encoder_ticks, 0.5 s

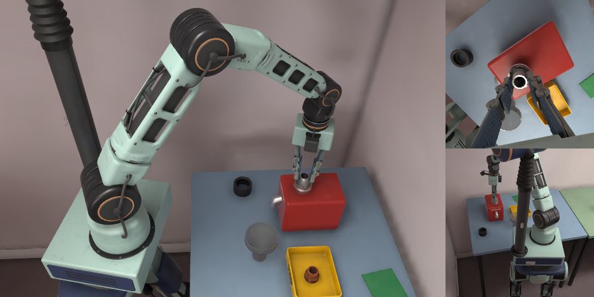R joints -34 31 3 99 -2 50 -49, 442 295 202, 0 0 -100, 100 -8 0, 29. Torso joints 411. Base. Camera 358 -506 1049, -13 70 -70, 98 18 0
1667,2398,2079,3171,2027,2621,1496,29,411,0,0,2048

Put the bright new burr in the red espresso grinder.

1667,2403,2080,3172,2026,2615,1496,0,411,0,0,2048
